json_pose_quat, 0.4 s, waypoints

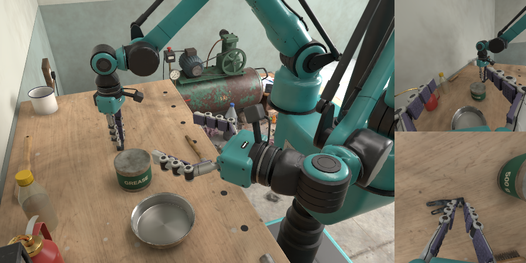R 617 -247 46, 0 0 -100, 52 86 0, 19. L 532 120 291, 61 -79 -7, -79 -62 5, 116. Camera 649 543 619, -28 -76 -59, -94 35 1
{"right": {"position": [0.617, -0.247, 0.046], "rotation": [0.000, -0.268, -0.964, -0.001], "gripper": 0.019}, "left": {"position": [0.532, 0.120, 0.291], "rotation": [0.314, 0.665, -0.306, 0.605], "gripper": 0.116}}

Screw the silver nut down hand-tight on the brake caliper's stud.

{"right": {"position": [0.617, -0.246, 0.047], "rotation": [-0.003, 0.234, -0.972, 0.000]}, "left": {"rotation": [0.314, 0.664, -0.306, 0.605]}}
